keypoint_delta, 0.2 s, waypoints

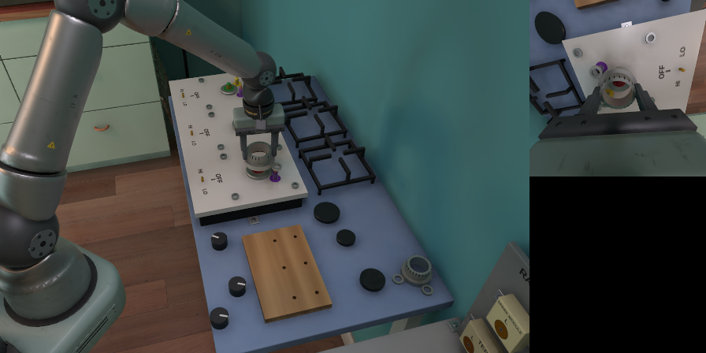R -15 729 844, 0 100 0, -99 0 -16, 59. Base. Camera 854, 0 69 72, 100 0 0

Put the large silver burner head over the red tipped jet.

R497501501490501500510501502 B500500500
